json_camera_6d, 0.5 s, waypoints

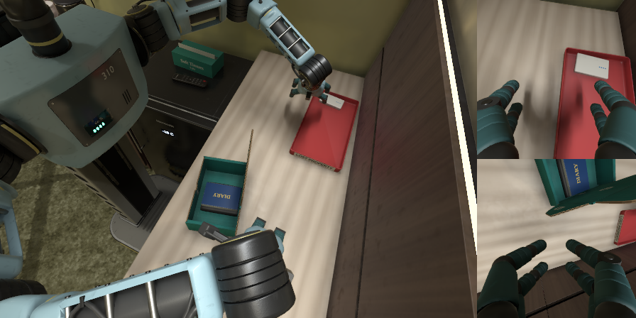R 37 171 433, 11 28 95, 46 -86 20, 25, tips 19 -21 131, 19 21 131, -19 21 131, -19 -21 131. L 259 -242 853, 23 -1 97, 94 25 -22, 103, tips 19 60 131, 19 -59 131, -19 -60 132, -19 60 131. Base. Camera 1534, 4 -54 -84
{"right": {"position": [0.037, 0.171, 0.433], "rotation": [-0.880, -0.418, 0.225, 0.462, -0.864, 0.202], "gripper": 0.025, "thumb": [0.019, -0.021, 0.131], "index": [0.019, 0.021, 0.131], "middle": [-0.019, 0.021, 0.131], "ring": [-0.019, -0.021, 0.131]}, "left": {"position": [0.259, -0.242, 0.853], "rotation": [0.239, -0.969, -0.061, 0.944, 0.247, -0.217], "gripper": 0.103, "thumb": [0.019, 0.060, 0.131], "index": [0.019, -0.059, 0.131], "middle": [-0.019, -0.060, 0.132], "ring": [-0.019, 0.060, 0.131]}, "base": [0.000, 0.000, 0.000]}

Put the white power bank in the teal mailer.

{"right": {"position": [0.037, 0.171, 0.433], "rotation": [-0.880, -0.419, 0.223, 0.462, -0.864, 0.202], "gripper": 0.025, "thumb": [0.019, -0.020, 0.131], "index": [0.019, 0.020, 0.132], "middle": [-0.019, 0.020, 0.132], "ring": [-0.019, -0.020, 0.131]}, "left": {"position": [0.376, -0.257, 0.903], "rotation": [0.413, -0.882, -0.225, 0.836, 0.466, -0.289], "gripper": 0.103, "thumb": [0.019, 0.060, 0.131], "index": [0.019, -0.060, 0.131], "middle": [-0.019, -0.060, 0.132], "ring": [-0.019, 0.060, 0.131]}, "base": [0.000, 0.000, 0.000]}
